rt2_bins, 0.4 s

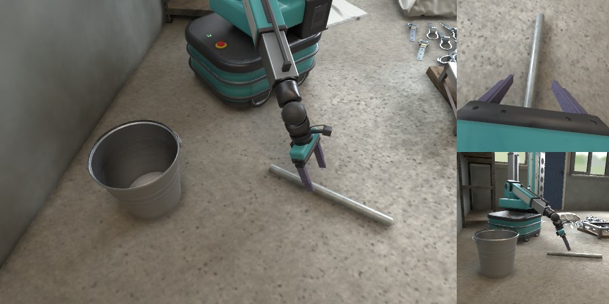R 242 697 85, -18 42 -89, 92 40 0, 105. Camera 797 1017 927, -34 -54 -77, -83 56 -3

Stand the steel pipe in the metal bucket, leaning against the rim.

0 128 128 115 128 128 128 46
